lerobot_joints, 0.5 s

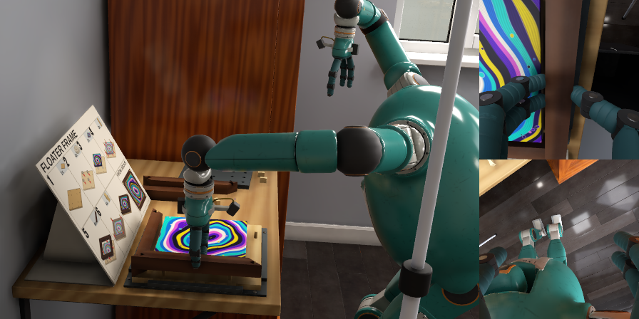R joints 147 83 -69 129 -42 101 5, 281 -177 283, 0 0 -100, -17 -99 0, 113, tips 0 -65 145, 12 64 147, -12 65 146. L joints 92 113 -79 92 -71 79 108, 415 564 70, 1 -3 -100, -30 95 -3, 21, tips 0 19 144, 12 -19 147, -12 -19 146. Torso joints 400. Base. Camera -13 1618 736, 29 -89 -36, -94 -33 5
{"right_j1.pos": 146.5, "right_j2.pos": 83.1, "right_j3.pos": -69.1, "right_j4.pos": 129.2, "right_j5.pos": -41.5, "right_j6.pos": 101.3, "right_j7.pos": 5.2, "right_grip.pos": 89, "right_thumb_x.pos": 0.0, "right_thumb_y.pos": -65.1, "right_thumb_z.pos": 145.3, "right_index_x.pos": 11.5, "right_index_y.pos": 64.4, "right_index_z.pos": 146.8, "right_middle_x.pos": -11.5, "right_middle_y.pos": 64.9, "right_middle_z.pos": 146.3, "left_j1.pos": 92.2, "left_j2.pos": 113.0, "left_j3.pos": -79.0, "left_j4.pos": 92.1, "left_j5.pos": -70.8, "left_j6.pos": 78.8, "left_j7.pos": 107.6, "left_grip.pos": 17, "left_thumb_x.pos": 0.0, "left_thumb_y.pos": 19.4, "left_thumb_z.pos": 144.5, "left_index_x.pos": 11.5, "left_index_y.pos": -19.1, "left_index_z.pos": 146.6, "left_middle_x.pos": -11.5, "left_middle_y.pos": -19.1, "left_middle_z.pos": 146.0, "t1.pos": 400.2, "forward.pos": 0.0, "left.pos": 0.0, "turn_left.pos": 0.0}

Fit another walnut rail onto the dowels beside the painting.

{"right_j1.pos": 146.5, "right_j2.pos": 83.1, "right_j3.pos": -69.1, "right_j4.pos": 129.1, "right_j5.pos": -41.5, "right_j6.pos": 101.3, "right_j7.pos": 5.1, "right_grip.pos": 89, "right_thumb_x.pos": 0.0, "right_thumb_y.pos": -65.3, "right_thumb_z.pos": 145.3, "right_index_x.pos": 11.5, "right_index_y.pos": 63.9, "right_index_z.pos": 146.5, "right_middle_x.pos": -11.5, "right_middle_y.pos": 64.9, "right_middle_z.pos": 146.2, "left_j1.pos": 91.7, "left_j2.pos": 112.9, "left_j3.pos": -79.2, "left_j4.pos": 92.7, "left_j5.pos": -70.9, "left_j6.pos": 77.9, "left_j7.pos": 107.9, "left_grip.pos": 5, "left_thumb_x.pos": 0.0, "left_thumb_y.pos": -9.2, "left_thumb_z.pos": 129.9, "left_index_x.pos": 11.5, "left_index_y.pos": 6.4, "left_index_z.pos": 135.6, "left_middle_x.pos": -11.5, "left_middle_y.pos": 3.8, "left_middle_z.pos": 135.8, "t1.pos": 400.1, "forward.pos": 0.0, "left.pos": 0.0, "turn_left.pos": 0.0}
